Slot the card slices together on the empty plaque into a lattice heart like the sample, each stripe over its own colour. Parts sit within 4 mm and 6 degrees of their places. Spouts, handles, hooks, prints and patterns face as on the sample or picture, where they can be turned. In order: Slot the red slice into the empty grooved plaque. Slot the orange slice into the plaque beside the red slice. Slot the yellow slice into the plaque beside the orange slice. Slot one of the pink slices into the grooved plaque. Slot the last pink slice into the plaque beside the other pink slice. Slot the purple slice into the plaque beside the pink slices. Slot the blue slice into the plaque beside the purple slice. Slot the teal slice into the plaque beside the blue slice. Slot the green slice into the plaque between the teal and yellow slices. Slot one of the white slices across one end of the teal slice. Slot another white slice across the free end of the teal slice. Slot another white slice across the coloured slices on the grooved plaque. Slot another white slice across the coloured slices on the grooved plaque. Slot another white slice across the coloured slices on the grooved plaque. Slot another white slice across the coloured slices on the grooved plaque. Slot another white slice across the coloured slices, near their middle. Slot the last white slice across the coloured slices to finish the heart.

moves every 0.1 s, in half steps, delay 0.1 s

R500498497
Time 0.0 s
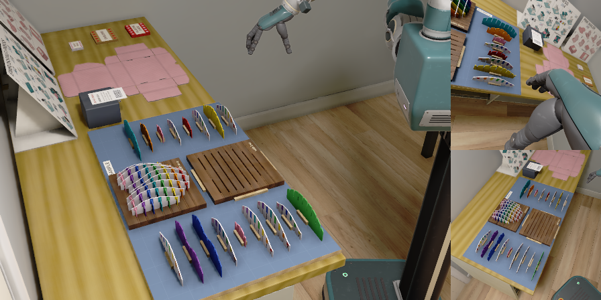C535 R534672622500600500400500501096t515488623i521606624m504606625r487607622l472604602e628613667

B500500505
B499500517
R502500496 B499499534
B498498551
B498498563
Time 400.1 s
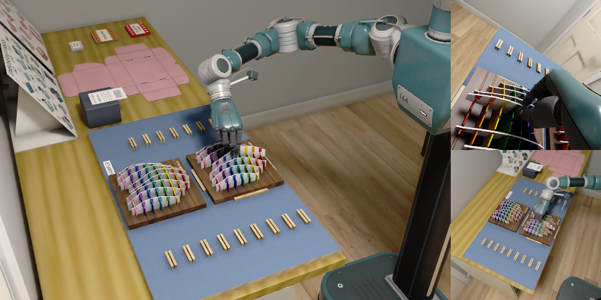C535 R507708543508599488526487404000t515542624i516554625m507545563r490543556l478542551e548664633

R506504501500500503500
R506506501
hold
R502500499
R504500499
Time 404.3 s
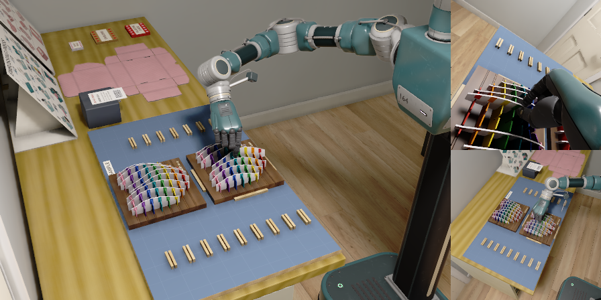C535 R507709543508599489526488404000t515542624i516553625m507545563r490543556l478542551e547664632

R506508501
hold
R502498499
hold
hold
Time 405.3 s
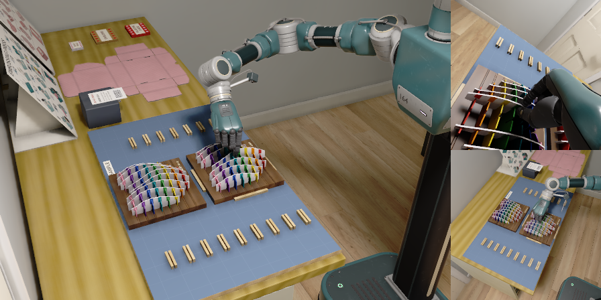C535 R507709543507599489526488404000t515542624i516554625m507545563r490543556l478542551e548664632

R504498499497498505500
R506498501496498508500
R506500501496500508500
hold
R504502499500500503500t503515495i503484493
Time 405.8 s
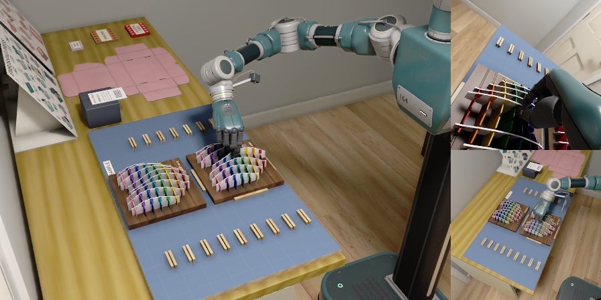C535 R507709543502599487527486405000t515542624i516554625m507545563r490543556l478542551e549664634

R504502499
hold
R503504500
R502504499500500497500
R502504499
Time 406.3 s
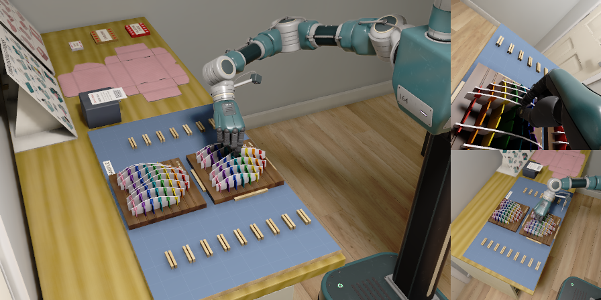C535 R507709543501599486527487405000t516542624i518554625m507545563r490543556l478542551e549664634

R500504497502500499500
R500506497502500499500
hold
R502504499
R504504499
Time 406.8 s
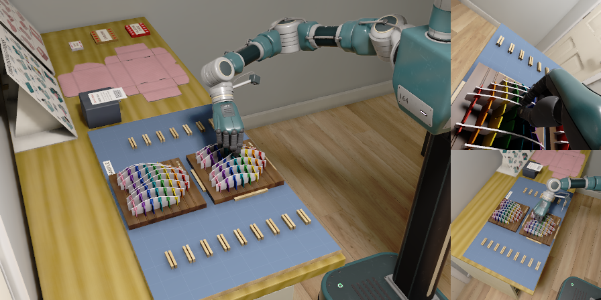C535 R507710543503599487527487405000t516542624i518554625m507545563r490543556l478542551e549665634

hold
R504504499
Rt504515494
R502506499
hold
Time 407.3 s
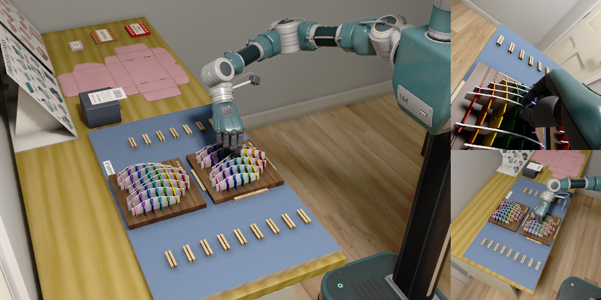C535 R507711543503599487527487405000t516542624i518554625m507545563r490543556l478542551e549665634

R504506499
R506506501
R502498499
R502500499
hold
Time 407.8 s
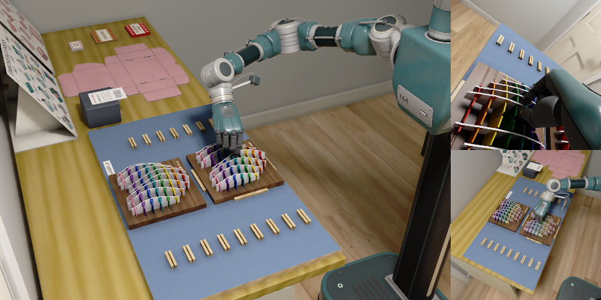C535 R507711543503599487527487405000t516543624i518554625m507545563r490543556l478542551e549665633

hold
hold
hold
R503500497
R504500499498500501500
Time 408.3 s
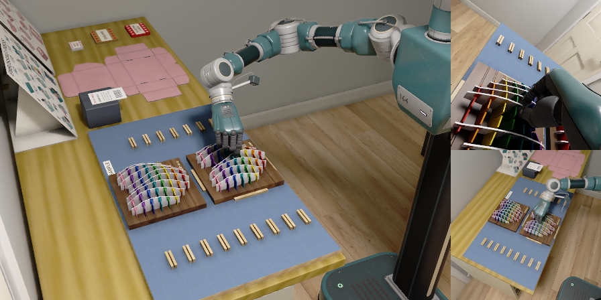C535 R507711543503599487527487405000t516542624i518554625m507545563r490543556l478542551e549665633

R506498501498500504500
R507498502497500505500
R508500501496500508500
R508500501
R506502501
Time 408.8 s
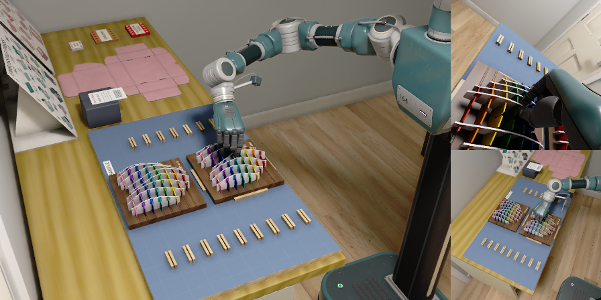C535 R507711543500599485527485405000t516542624i518554625m507545563r490543556l478542551e550665635

hold
R504504499
R502504499
R502506499500498497500
R502506499502498496500
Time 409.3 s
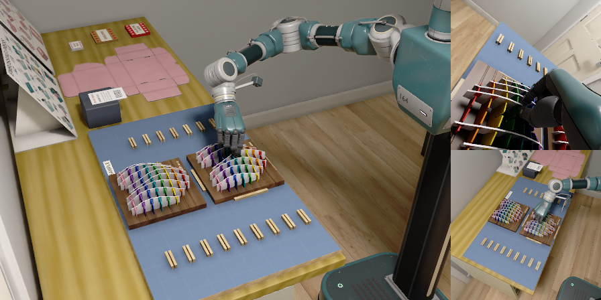C535 R507711543499599484527485405000t516543624i518554625m507545563r490543556l478542551e550665635

R502500499500500500500
hold
hold
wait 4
R502498499
hold
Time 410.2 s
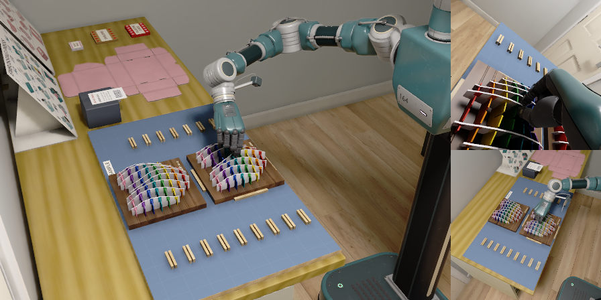C535 R507711543499599484528485405000t516542624i518554625m507545563r490543556l478542551e550665635

R500496497
hold
R500498497
R500500497
R502502499
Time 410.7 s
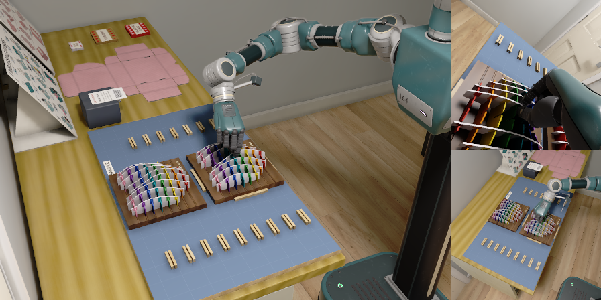C535 R507710543500599484528485405000t517542624i518554625m507545563r490543556l478542551e550665635

hold
R503504500
R506504501
R506504501
R506506501t505515494i502483492
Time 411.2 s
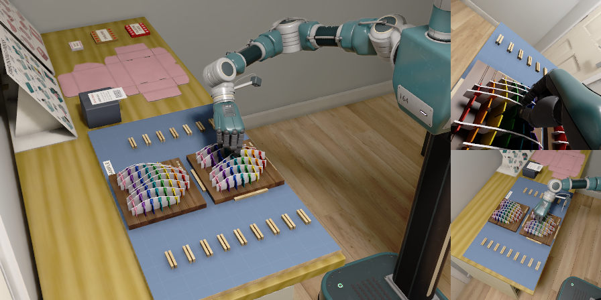C535 R507711543499599484528485405000t517542624i518554625m507545563r490543556l478542551e550665635

R506508501
R502498499
Ri503484493
hold
hold
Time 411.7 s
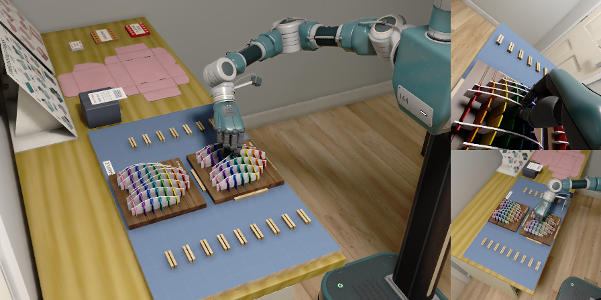C535 R507711543500599484528485405000t517542624i519553625m507545563r490543556l478542551e550665635

Rt501515494i497482491
hold
Rt501511496i497484492
Rt503503499i503495498
R502498499t504500500i507500500
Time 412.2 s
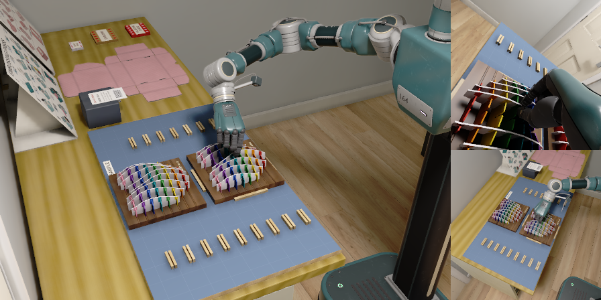C535 R507711543499599484528485405000t516542624i518553625m507545563r490543556l478542551e550665635

Rt502499500i504501500
R504498499t502498500i503502500
Rt501498500
R504496499t499495500i498504501m500499504r500499502l500499501
Ri497505501
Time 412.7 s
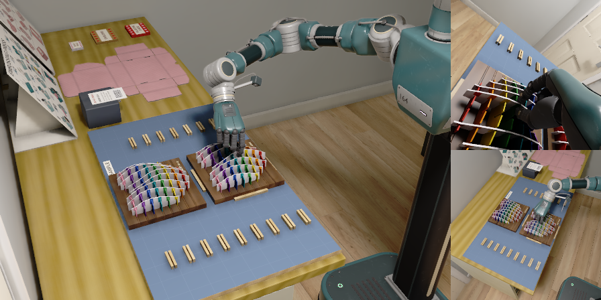C535 R507711543499599484528485405000t520539625i525555625m507545563r490543556l478542551e550665635

R504498499m500499504l500499501
R504498499t499499500i498501500r500500502l500500501
R504498499i499498500l501500502
R504498499
R504496499r500499501
